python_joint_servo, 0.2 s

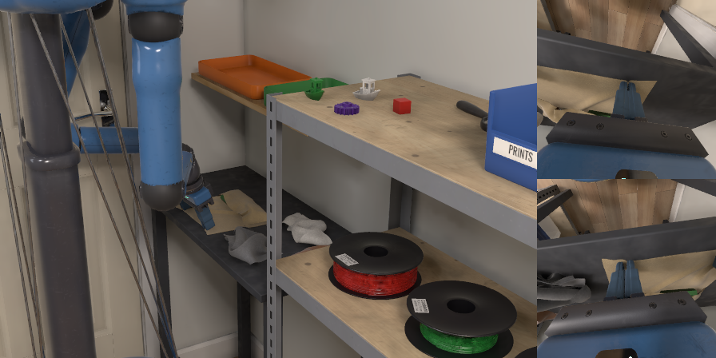R joints -59 -11 101 -17 -79 58, 301 32 17, 34 2 -94, -5 100 0, 5. L joints -11 -32 115 -4 -64 13, 304 187 17, 34 0 -94, -1 100 0, 2. Torso joints 723. Base. Camera -527 -1724 899, 47 81 -36, 86 -50 0
right.servo_j([-1.036, -0.193, 1.763, -0.295, -1.381, 1.010])
right.gripper.move(0.005)
left.servo_j([-0.192, -0.559, 2.015, -0.075, -1.115, 0.222])
left.gripper.move(0.002)
torso.move(0.723)
base.move(0.000, 0.000, 0.000)

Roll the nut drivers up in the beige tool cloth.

right.servo_j([-1.037, -0.190, 1.754, -0.297, -1.375, 1.013])
right.gripper.move(0.003)
left.servo_j([-0.189, -0.557, 2.012, -0.073, -1.114, 0.219])
left.gripper.move(0.001)
